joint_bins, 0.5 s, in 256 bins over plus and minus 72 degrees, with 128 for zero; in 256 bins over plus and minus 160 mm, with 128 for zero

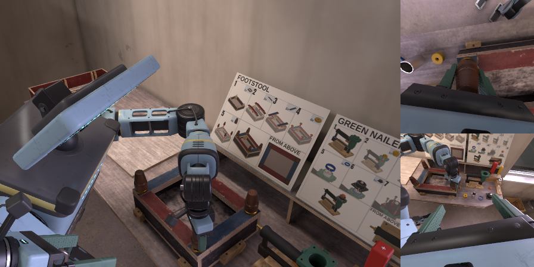R joints 60 77 38 134 -55 91 -2, 292 -303 464, 59 59 -56, 80 -53 28, 110. L joints 118 15 -94 100 -90 86 -70, 447 4 132, 0 0 -100, -41 91 0, 47. Torso joints 404. Base. Camera 513 -632 923, -8 84 -54, 100 9 -1

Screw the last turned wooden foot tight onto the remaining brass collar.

128 128 128 128 128 128 128 255 127 128 129 128 127 129 25 86 128 128 128 128
